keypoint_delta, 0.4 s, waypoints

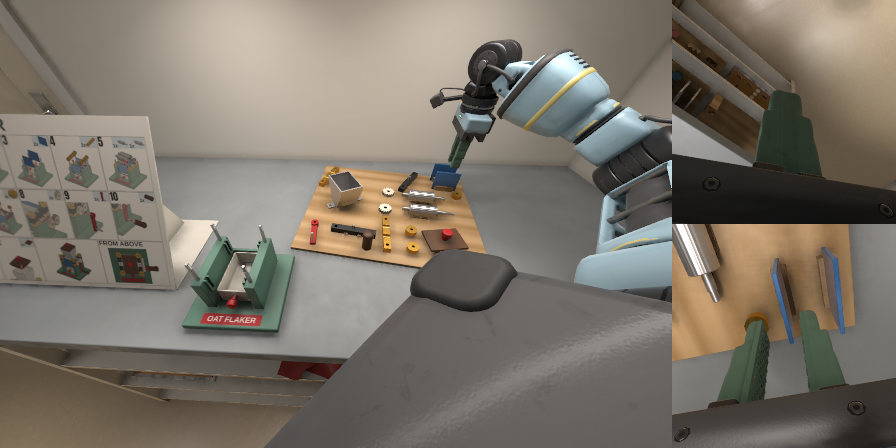R 309 285 535, -1 100 0, 19 0 98, 24. L -433 139 -141, 0 100 0, -89 0 -45, 0. Base. Head -42 44. Camera 386, 0 69 72, 100 0 0

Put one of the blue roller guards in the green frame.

R498543500 L500500500496500498504500502 B500500500
